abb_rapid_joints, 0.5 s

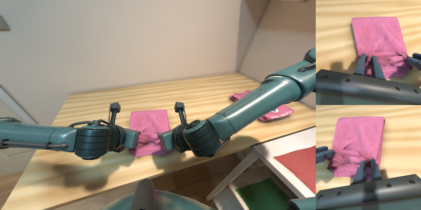R joints 109 33 -119 142 -138 70 -76, 379 -68 838, 61 21 -76, 33 -94 0, 14. L joints 83 40 -95 139 37 -79 83, 400 63 837, 62 -25 -74, -36 -93 1, 16. Torso joints 265. Base. Camera 115 -8 1204, 78 -7 -63, -9 -100 0
T_ROB_R: MoveAbsJ [109.0,32.7,-118.8,141.9,-137.7,70.1,-76.5], vmax, fine, tool0;
T_ROB_R: g_MoveTo 13.7;
T_ROB_L: MoveAbsJ [83.0,40.5,-95.4,138.7,37.2,-79.2,82.9], vmax, fine, tool0;
T_ROB_L: g_MoveTo 16.2;
Set_torso [264.9];
Set_base [0.0,0.0,0.0];

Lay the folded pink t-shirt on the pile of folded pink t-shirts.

T_ROB_R: MoveAbsJ [115.3,38.1,-118.1,139.8,-127.0,61.7,-89.9], vmax, fine, tool0;
T_ROB_R: g_MoveTo 21.7;
T_ROB_L: MoveAbsJ [87.5,44.9,-92.0,138.1,48.5,-74.2,73.1], vmax, fine, tool0;
T_ROB_L: g_MoveTo 21.2;
